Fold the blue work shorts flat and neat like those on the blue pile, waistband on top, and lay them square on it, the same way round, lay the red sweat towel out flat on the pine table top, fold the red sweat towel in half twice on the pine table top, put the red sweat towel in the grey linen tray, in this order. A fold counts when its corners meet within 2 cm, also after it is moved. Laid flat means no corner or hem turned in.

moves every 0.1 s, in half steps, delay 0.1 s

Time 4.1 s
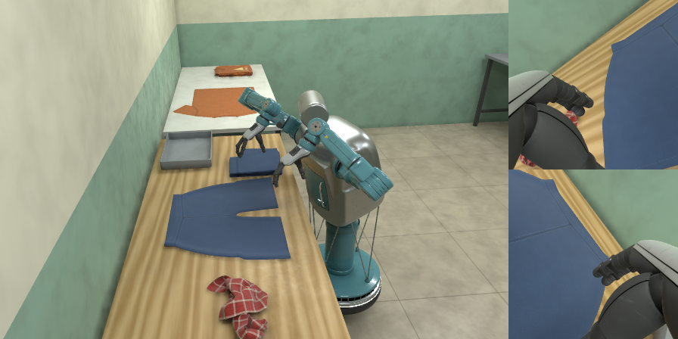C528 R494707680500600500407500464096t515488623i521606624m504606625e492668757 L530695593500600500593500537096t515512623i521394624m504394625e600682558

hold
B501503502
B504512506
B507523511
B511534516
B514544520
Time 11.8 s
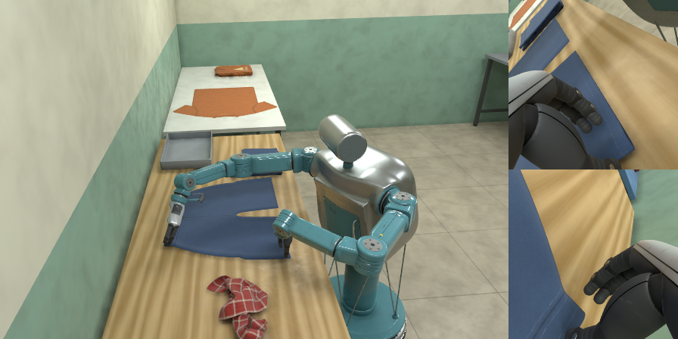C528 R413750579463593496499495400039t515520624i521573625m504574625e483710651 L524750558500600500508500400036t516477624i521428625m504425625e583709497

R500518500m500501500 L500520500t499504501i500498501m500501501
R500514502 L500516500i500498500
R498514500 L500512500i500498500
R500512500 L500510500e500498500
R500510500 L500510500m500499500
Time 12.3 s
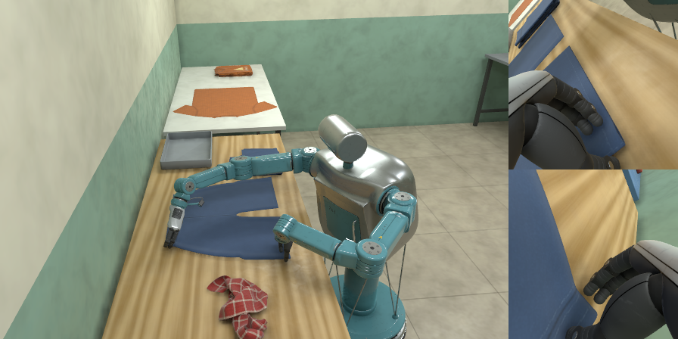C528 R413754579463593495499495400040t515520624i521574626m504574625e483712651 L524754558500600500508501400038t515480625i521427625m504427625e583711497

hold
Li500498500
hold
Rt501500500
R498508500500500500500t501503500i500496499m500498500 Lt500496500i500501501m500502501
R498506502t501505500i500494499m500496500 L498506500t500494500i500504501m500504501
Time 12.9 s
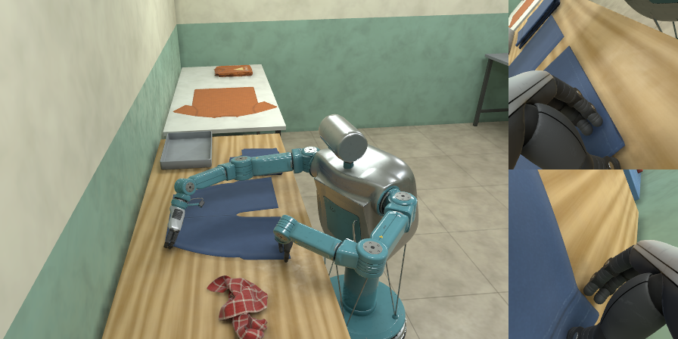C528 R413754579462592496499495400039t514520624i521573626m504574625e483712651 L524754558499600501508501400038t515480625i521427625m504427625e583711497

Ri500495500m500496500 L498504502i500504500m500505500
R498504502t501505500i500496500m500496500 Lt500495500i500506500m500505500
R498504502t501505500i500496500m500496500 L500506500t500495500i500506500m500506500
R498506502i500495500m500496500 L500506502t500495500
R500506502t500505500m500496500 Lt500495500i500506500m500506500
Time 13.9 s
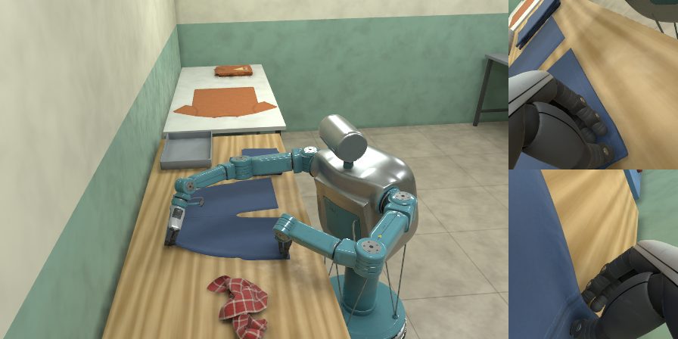C528 R413754581462592496499495400017t514529625i521559626m504561625e483712652 L524754559500600501508501400008t515465625i521442626m504441626e582711497

R498506502t501508499i500494499m500495500 L500508500t500494499i500508499m500506499
R498506502i500494500m500495500 L500506500t500496500i500506500m500505500
R500506502t501506500m500495500 L500506500t500495500i500501499m500505500
Rt501506500i500494500m500495500 Lt500494500m500505500
R498506502t501506500i500493499m500495500 Lt500492500m500505500
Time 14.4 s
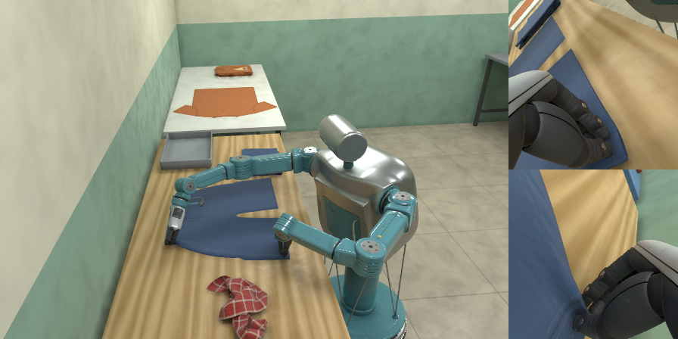C528 R413754581462592495499494400005t514534625i521554626m504554625e483712653 L524754560500600501508501400000t515462626i521445626m504449626e582711497

Rt501508499i500492498m500495500 Lt500493499i500503499m500503500
Rt501503499i499496499m500495500 Lt502486494i499510497m500504497
Rt501506499i499496499m500499500 Lt503474489i498519493m501509495
Rt502517495i498489496m500496498 Lt504468485i498522491m501511494
Rt503528489i498482492m500493495
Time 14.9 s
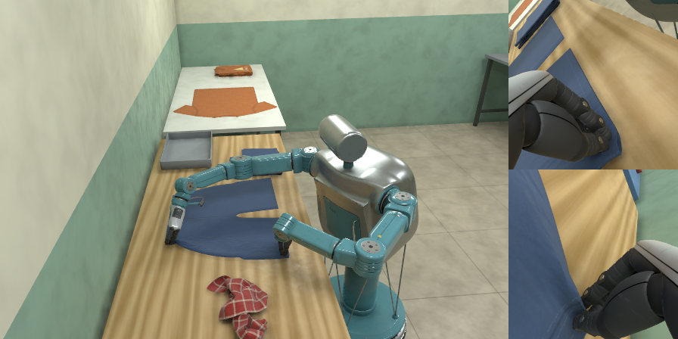C528 R413754581462592495499494400001t514535626i521552626m504551626e483712653 L524754560500600500508500400000t515452623i525453624m505453624e582711497

Rt505535484i497477489m501490494 Li494516492
L498504500i496517491
hold
hold
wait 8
L500496500t504475487
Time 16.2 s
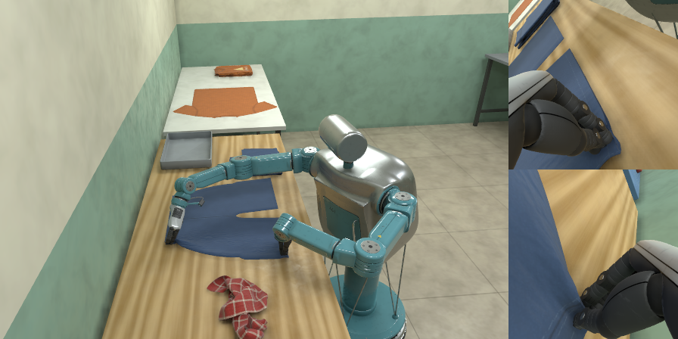C528 R413754581462592495499494400000t515537625i522551626m506551626e483712653 L524754560500600500508500400000t514450623i522452625m505453625e582711497

L500488500t503485493i498509495m500502498
L498484504t502512501i500488501m499486501
L496486506t501534502i499468501m499469501
L496492506t501536503i499468501m500467503
L498496504t501529501m500479500
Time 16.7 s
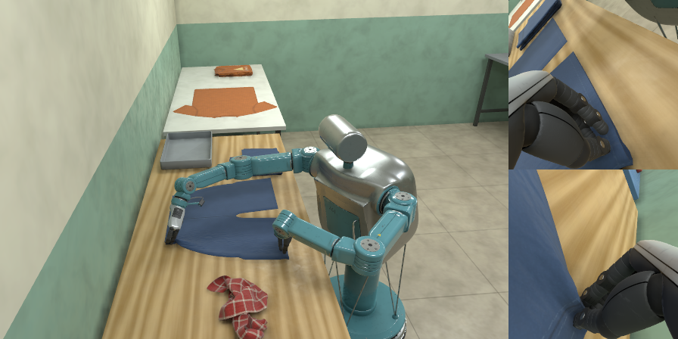C528 R413754581462592495499494400000t515537625i522551626m506551626e483712653 L524751561500600500508500400034t515475626i522426626m504426626e581709498

L498500504t500516499i499490499m500489499
L498500504
hold
L498500502i500499500
L498500504
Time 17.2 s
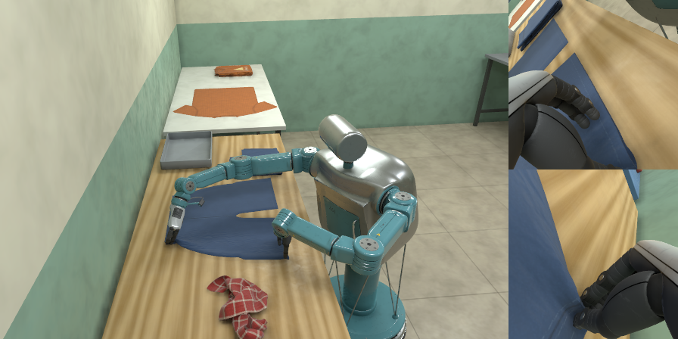C528 R413754581462592495499494400000t515537625i522551626m506551626e483712653 L523751562500600500508500400060t515491625i521416625m504416625e581709498

L498502504
L498502504
hold
L498500502
L498500504
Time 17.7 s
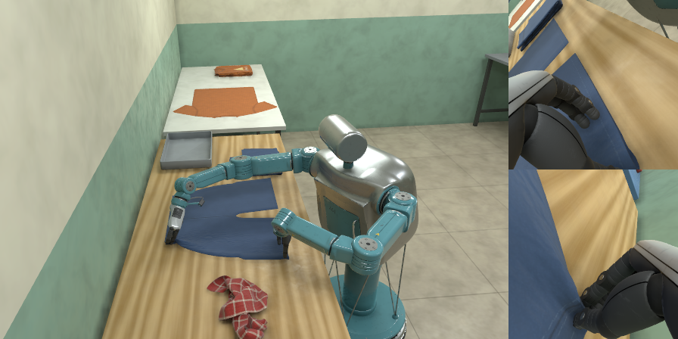C528 R413754581462592495499494400000t515537625i522551626m506551626e483712653 L523751563500600500508500400060t515491625i521416625m504416625e580709499

hold
L498500504
hold
L498500502
L500502502
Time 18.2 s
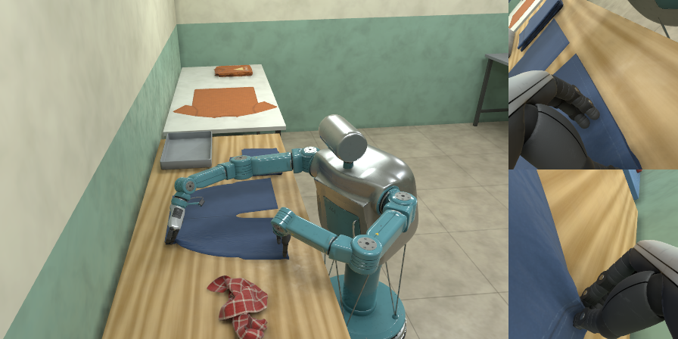C528 R413754581462592495499494400000t515537625i522551626m506551626e483712653 L523751564500600500508500400060t515491625i521416625m504416625e580709499

hold
hold
hold
L496506504
L494512508
L494514508
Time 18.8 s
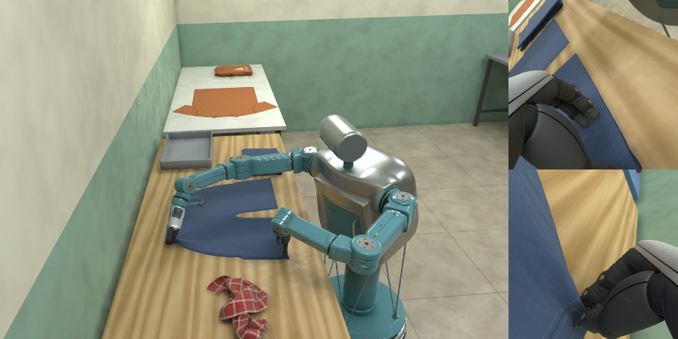C528 R413754581462592495499494400000t515537625i522551626m506551626e483712653 L522752565500600500508500400060t515491625i521416625m504416625e579710500

L496514506
L498512502
L500510500
hold
hold
L500506502t500495500i500505500m500505500
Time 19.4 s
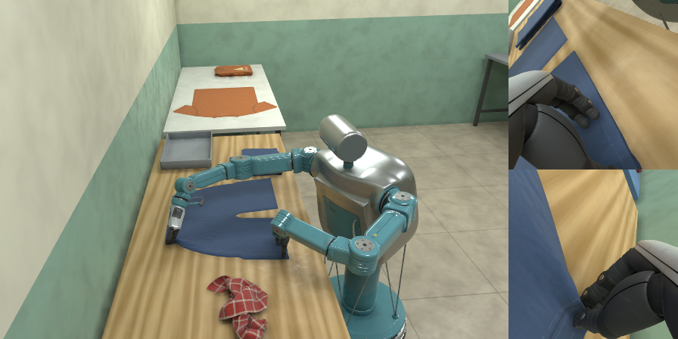C528 R413754581462592495499494400000t515537625i522551626m506551626e483712653 L522754565500600501508501400060t515491625i521416625m504416625e579711500

L500506504
L500506504i500505500m500505500
L500506504t500496500i500505500m500505500
Lt500496500i500505500m500505500e496492502
L498506504t500496500i500505500m500505500
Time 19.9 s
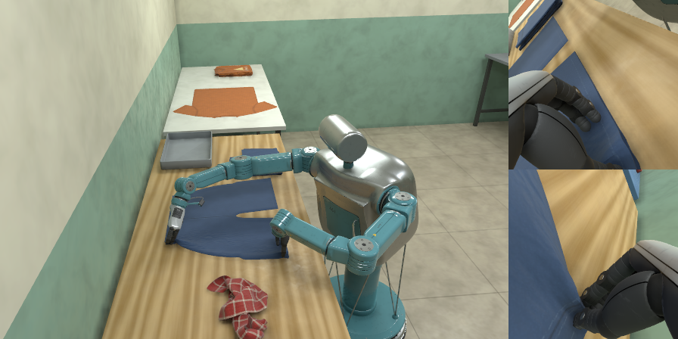C528 R413754581462592495499494400000t515537625i522551626m506551626e483712653 L522754567500600501508501400050t515487625i521422625m504423625e578710501

Lt500496500i500505500m500505500
L500506502t500495500i500505500m500505500
L500506504i500505500m500505500
L500506504t500495500i500505500m500505500
L500506504t500495500i500505500m500505500
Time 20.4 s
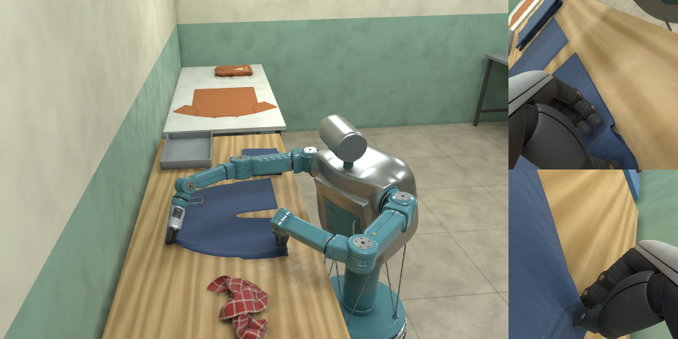C528 R413754581462592495499494400000t515537625i522551626m506551626e483712653 L522754568500600501508501400039t515482625i521428626m504429625e577710501

Lt500495500i500506500m500505500
L500506502t500494500i500506500m500505500
L500506502t501494500i500506500m500505500
L500506504t501494500i500506500m500505500
Lt500494500i500507500m500505500
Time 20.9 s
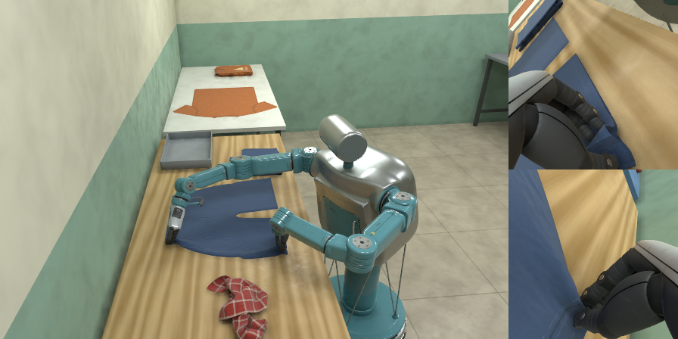C528 R413754581462592495499494400000t515537625i522551626m506551626e483712653 L522754569500600501508501400025t515475625i521434626m504436625e577710502

L500508502t500494499i500507499m500505500
L498508504t500494499i500508499m500505500
Lt500494500i500507500m500505500
L500506502i500506500m500505500
Lt500496500i500503499m500505500
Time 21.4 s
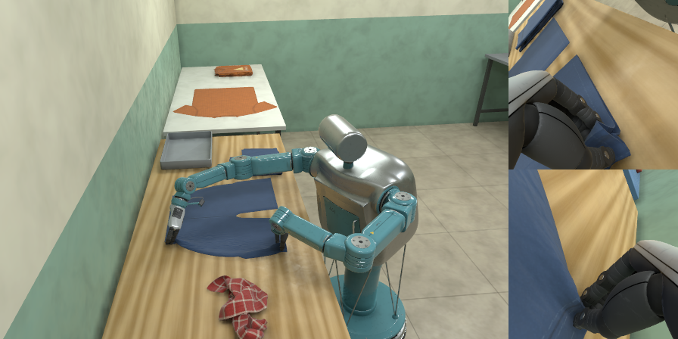C528 R413754581462592495499494400000t515537625i522551626m506551626e483712653 L521754571500600501508501400009t515468625i521442626m504444625e576710502

Lt500494500i500501499m500505500
Lt500493500m500506500
Lt501493500m500501500
Lt501492498i500504499m500504498
Lt502480493i499513496m501508496
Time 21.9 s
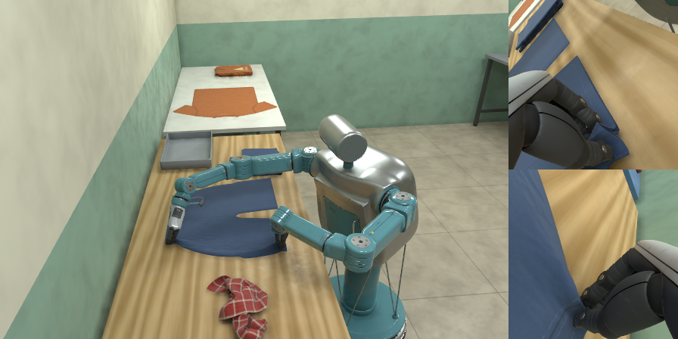C528 R413754581462592495499494400000t515537625i522551626m506551626e483712653 L521754571500600501508501400005t514464626i521443626m504446626e576710502

Lt504470487i499520492m501512494
Lt505468485i499520491m501513494
Lm501513494
Lt504468485
hold
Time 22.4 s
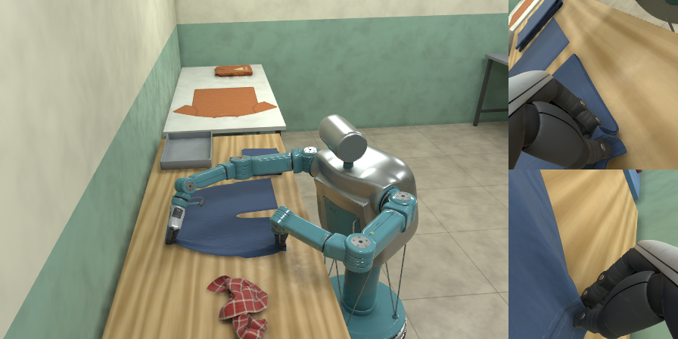C528 R413754581462592495499494400000t515537625i522551626m506551626e483712653 L521754571500600500508500400000t514462625i518447625m503448626e576710502

hold
R500506502
R500502504 L500498502
R500496504e500490508 L500488504498500498500
R498488506498500500500 L500476508
R498482508 L500468512498500500500
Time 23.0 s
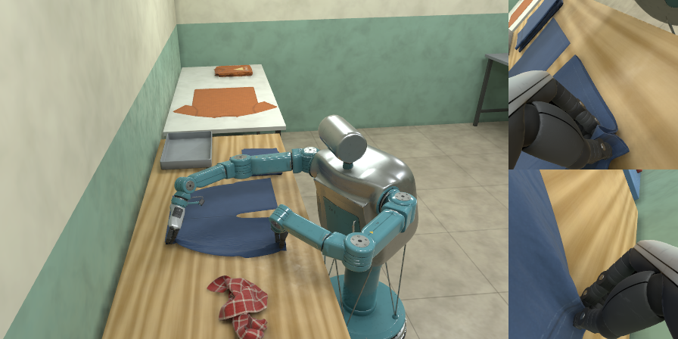C528 R413753582462592495499494400000t515537625i522551626m506551626e483711654 L521751571500600500508500400000t514462625i518447625m503448626e575708503

R500478508496500500500 L498462518496500500500
R500478510 L498458522496500500500
R498478512496500500500 L498454526
R500478512 L498452528496500500500e484462522
R500478512496500500500 L496452532e482458526
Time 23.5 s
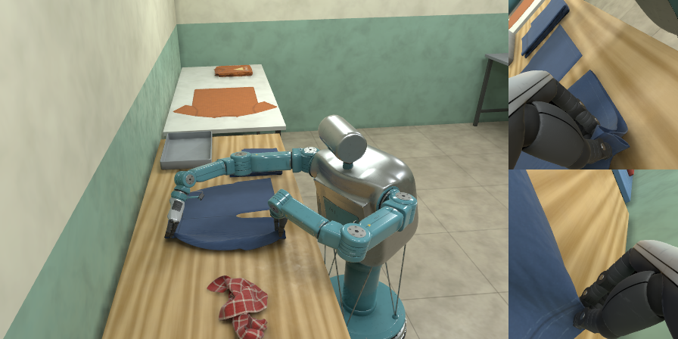C528 R413747584462592492499491400000t515537625i522551626m506551626e483709658 L521740577500600496508496400000t514462625i518447625m503448626e571700507

R498478514496500500500 L494450538496500500500
R498482512496500500500 L493452540
R498482512 L495454542496500500500
R500484512498500500500 L495458542
R500486510496500500500 L493462540498500500500
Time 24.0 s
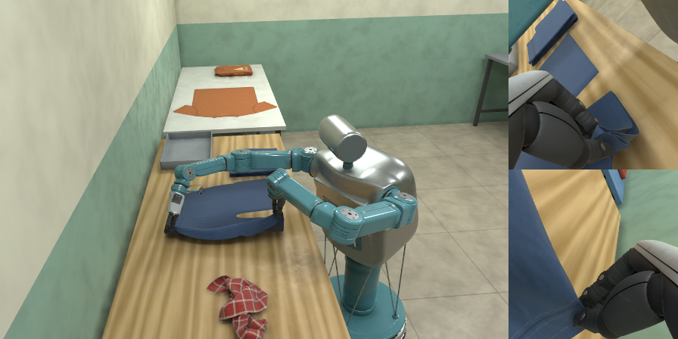C528 R413741588462592489499488401000t515537625i522551626m506551626e483707662 L519727588500600493508493401000t514462625i518447625m503448626e565691516

R498490510 L494468536498500500500
R498492508498500500500 L496474530498500500500
L498486516
L500496504
hold
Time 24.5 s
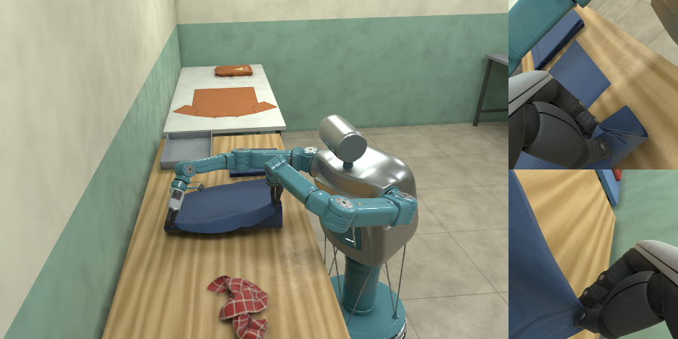C528 R412739589462592488499486401000t515537625i522551626m506551626e483707663 L518721594500600491508491401000t514462625i518447625m503448626e563687522

hold
hold
L500500500
hold
hold
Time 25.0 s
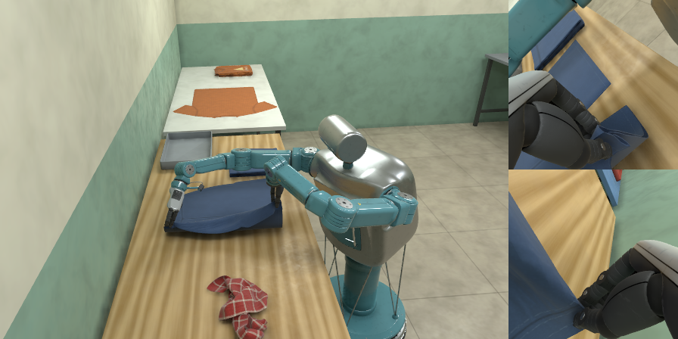C528 R412740589462592488499486401000t515537625i522551626m506551626e483707663 L518721594500600492508492401000t514462625i518447625m503448626e563687522

hold
hold
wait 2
B500499500
B498496501
B493489502
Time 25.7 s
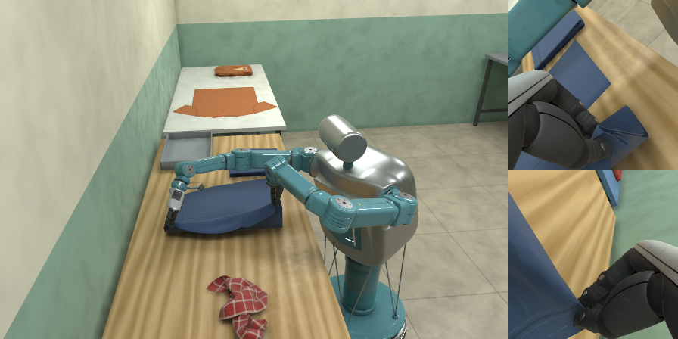C528 R412740589462592488499486401000t515537625i522551626m506551626e483707664 L518721594500600492508492401000t514462625i518447625m503448626e563687523

B488479503
B483469505
B478461506
R500500502 B474455507
B472451508
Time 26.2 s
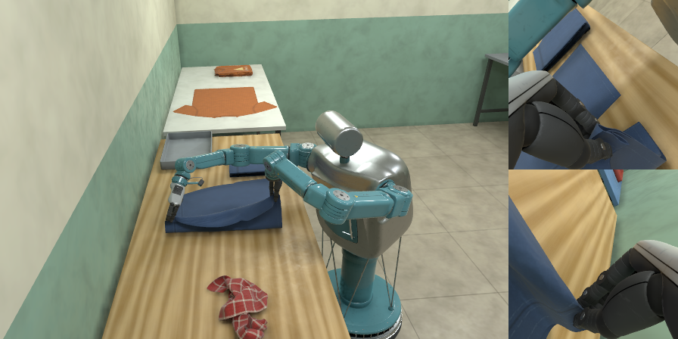C528 R411740604462592487500486401000t515537625i522551626m506551626e480707682 L517721611500600492509492401000t514462625i518447625m503448626e563687542

R500500502 B470447509
B468444510
B468444510
B469445509
B471448508
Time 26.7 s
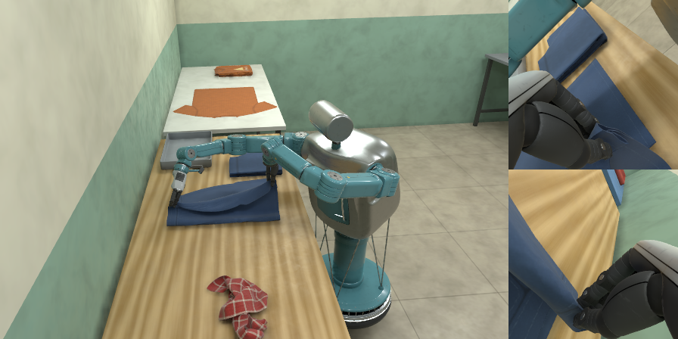C528 R410739632463592486504486401000t515537625i522551626m506551626e475707712 L515721642501600492513492401000t514462625i518447625m503448626e563687576

B473453508
B477459507
B481465506
B485473504
B490483503
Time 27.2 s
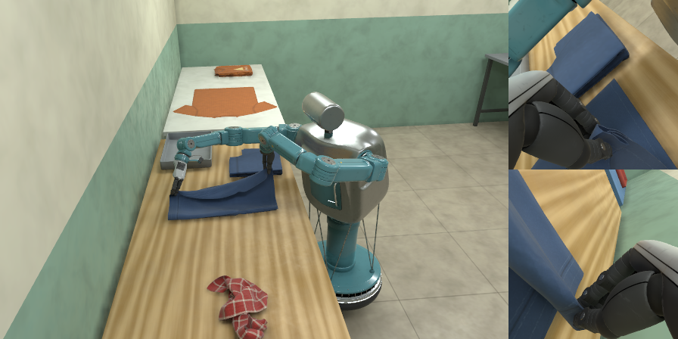C528 R407740653463592485507486401000t515537625i522551626m506551626e471707734 L512721666501600491516491402000t514462625i518447625m503448626e562687600

B495492501
hold
hold
hold
hold
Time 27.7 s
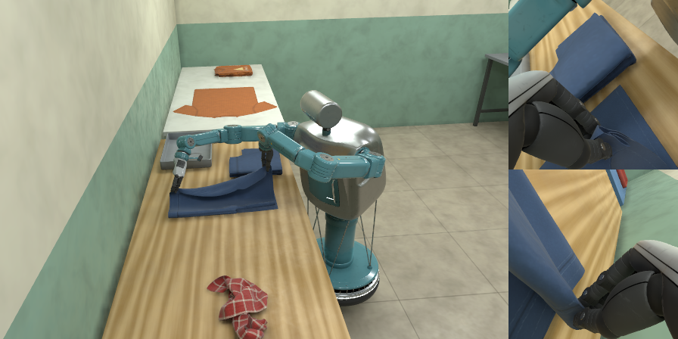C528 R407740656463592485507486401000t515537625i522551626m506551626e470707736 L512721670501600492516492402000t514462625i518447625m503448626e562687602

hold
hold
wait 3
R500502504498500500500 L500508508498500500500
R500504508496500500500 L500516518494502500500
R498508512494500500500 L500522524492502498500
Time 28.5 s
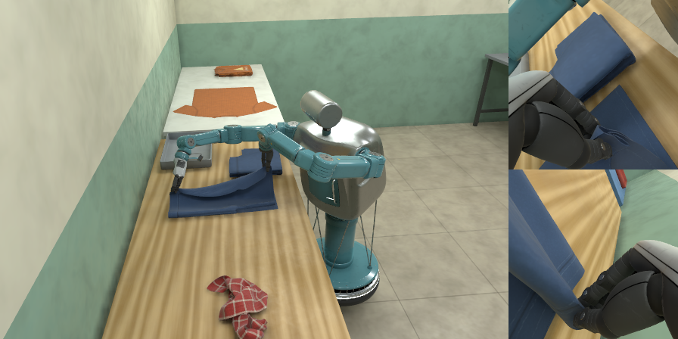C528 R407740657463592483507485401000t515537625i522551626m506551626e470708737 L512723671501599490515490402000t514462625i518447625m503448626e561687603

R498508512492500500500 L500524526492502498500e488486526
R500510512490498498500 L502530528490504498500e488478532
R500510514488498498500 L502534532488504498500e488482534
R500512516488500500500 L500536532488502500500e482496536
R498512514488500500500 L500538530488502500500e482504534
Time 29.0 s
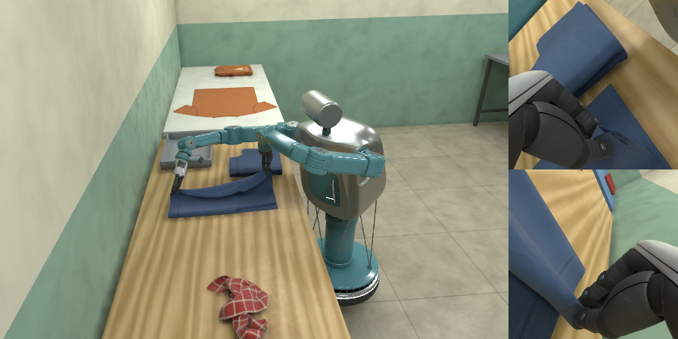C528 R406743660464590475507476403000t515537625i522551626m506551626e471712743 L512731679502598480512480403000t514462625i518447625m503448626e557684612

R500514514488500498500 L502538530488504498500e484502536
R498514516488500498500 L502538528488504498500e482506538
R498512514488500500500 L502540526486502500500e482514536
R500512512490500500500 L502540524486502500500
R500512512490500500500 L502536522488502498500
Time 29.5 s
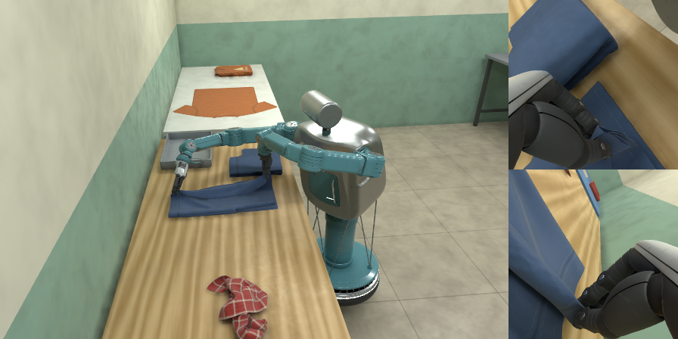C528 R406746663465587465507465407000t515537625i522551626m506551626e472717749 L512742686503595468509467406000t514463625i518447625m503448626e552687621

R500514512490500498500 L502536518490502498500
R500512510490500498500 L500532516490502500500
R500508508492500500500 L500528512490502500500
R500508506494500500500 L502524510492502500500e492520516
R500508504494500500500 L502520508494502500500e494524508
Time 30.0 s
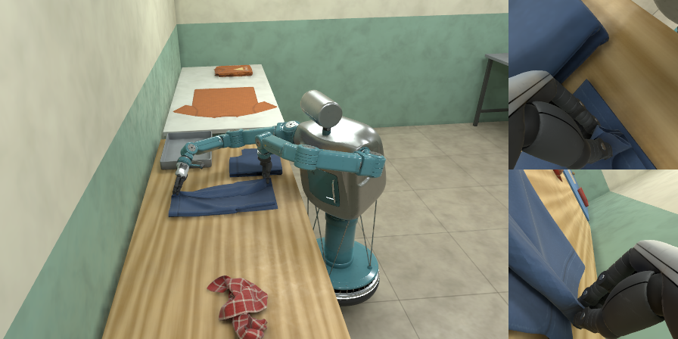C528 R406749666466584458507458410000t515537625i522551626m506551626e473721752 L512750690503591459507459409000t514463625i518447625m503449626e550690629

L500510504
hold
hold
L500502498
hold
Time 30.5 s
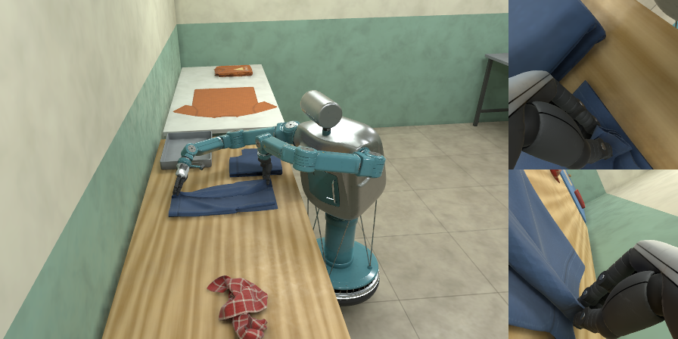C528 R406749666466583457507456410000t515537625i522551626m506551626e473721753 L512752690503591458507458410000t514463625i518447625m503449626e549692630

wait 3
L500502498
hold
hold
L500500500
L502500500
R502500500 L506500500
R504500500 L508502500
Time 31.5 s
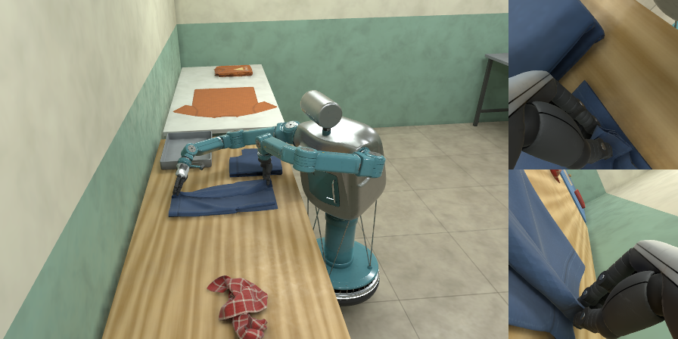C528 R406749666466583457507456410000t515537625i522551626m506551626e473721753 L513752690503591458507458410000t514463625i518447625m503449626e549692629

R506502502 L510502502
hold
R502500500 L504500500
hold
hold
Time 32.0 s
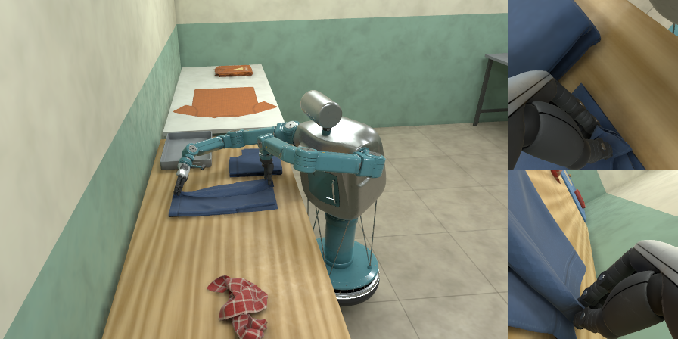C528 R407749666465583457507456410000t515537625i522551626m506551626e474721754 L514752690503591458507458410000t515463625i518447625m503449626e549692628

hold
R500498498t503529487i497482491m499493495 L500500500t504472487i502515493m501508495
Rt501510495i499501499m498506498 L500498500t502491495i502500498m501494498
R500498496t500486500i499519500m498517500 L500496502t500514500i502484501m501483500
R500496496t501477500i500523499m499520500 L500494502t499523500i500479501m501479501
R500494496t501474500i499520499 L500494502t499525500i500477500m500484500
Rt500487499i500513499m500512500 L500494502t500513500i500488500m500488500
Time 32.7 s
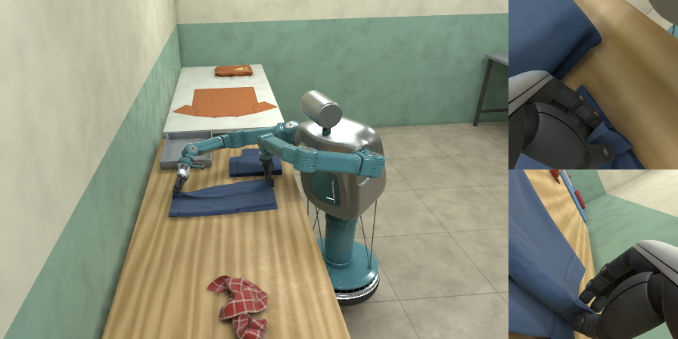C528 R407749665465583457507456410031t515523625i521570626m504569625e473721753 L514751690503591458507458410032t515477625i521430626m504431626e549691629

R500494498t500496500i500505500 L500492502t500504500i500496500
R500492500 L500492502
R500490502502500500500t500501500 L500492502502500500500t500499500
R500488504504500500500t500501500 L500492502504500500500
R500484506506500500500 L500486502506500500500
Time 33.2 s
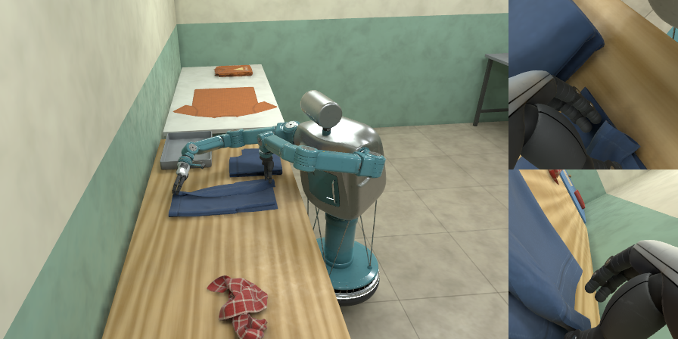C528 R407747665466584458507457410047t515515624i521578625m504578625e473720753 L514749691503591459507458409047t515485624i521422625m504422626e550691628

R502482508508500500500 L500482502510500502500
R504476510512502500500 L502476502514500502500
R506470510514506496500 L504472502516500500500
R510466510516510494500 L504466500520496500500e510494468
R514464512518514492500 L504462496522492502500e517484460
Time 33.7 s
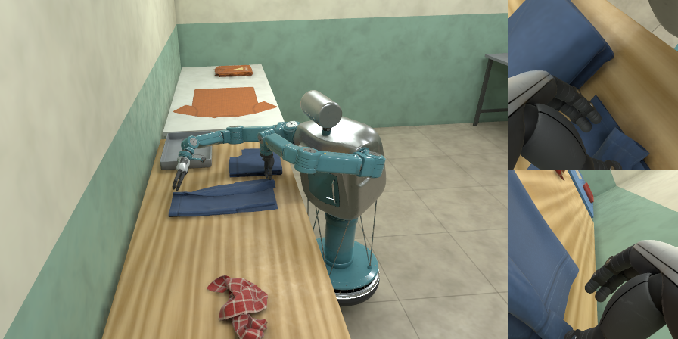C528 R408740668466588467503466406047t515516624i521578625m504578625e473713755 L515743692503595470507470405047t515484624i521422625m504422626e551690622

R518464512518518490500 L504460494522488502500e521478458
R520466510516520490500 L504462492522486502500e523482456
R520470510514522490500 L502466492522486502500e523482460
R518476508512520490500 L502470492518488502500e522480466
R512486506508512492500 L502482494510492502500e514486480
